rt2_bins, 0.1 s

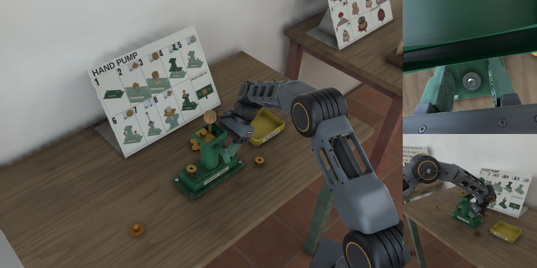R 535 -278 71, 20 50 -84, 93 -37 0, 42. Camera 161 577 1009, 34 -64 -69, -88 -47 0

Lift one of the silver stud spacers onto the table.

0 128 128 128 129 128 128 249
